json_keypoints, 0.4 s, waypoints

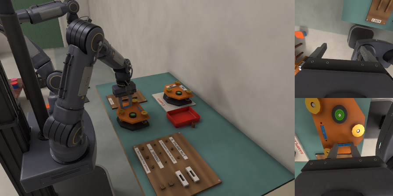R 361 7 67, 5 0 -100, -100 -5 -5, 39. L 203 382 276, 0 0 -100, 10 -100 0, 110. Base. Camera 107 -821 663, 35 77 -54, 91 -40 2
{"right": {"points": [355.1, 7.3, 187.2, 390.4, 8.9, 68.8, 331.3, 5.9, 66.0]}, "left": {"points": [202.3, 381.9, 395.9, 209.0, 317.6, 275.7, 196.2, 447.0, 276.1]}, "base": [0.0, 0.0, 0.000]}

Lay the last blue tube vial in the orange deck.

{"right": {"points": [362.9, 6.8, 183.4, 390.8, 8.1, 63.3, 334.6, 5.2, 63.4]}, "left": {"points": [202.4, 381.6, 396.0, 209.1, 317.4, 275.7, 196.3, 446.8, 276.2]}, "base": [-0.1, -0.3, 0.000]}
